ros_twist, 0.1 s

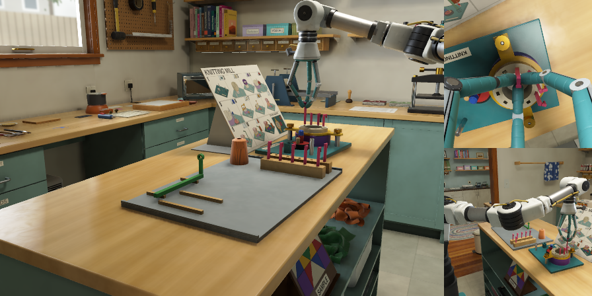R 560 -579 142, 1 -5 -100, -87 -49 2, 4, tips 0 -8 199, 8 4 199, -7 4 199. Camera 278 780 311, 39 -89 -23, -92 -40 -1

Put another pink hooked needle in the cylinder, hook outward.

twist: {linear: {x: 0.002, y: -0.003, z: -0.018}, angular: {x: 0.00, y: 0.00, z: 0.00}}
gripper: {position: 0.000}
thumb: {thumb_x: 0.000, thumb_y: 0.000, thumb_z: 0.000}
index: {index_x: 0.000, index_y: 0.000, index_z: 0.000}
middle: {middle_x: 0.000, middle_y: 0.000, middle_z: 0.000}
